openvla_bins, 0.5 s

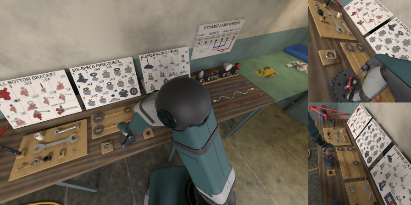R -174 193 740, -1 64 77, -74 -53 42, 38, tips 15 10 124, 15 83 125, 6 44 74. Base. Camera 796, 0 -64 -77

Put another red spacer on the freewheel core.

138 146 115 129 124 124 101 128 128 128 128 128 128 128 128 128 128 128 128
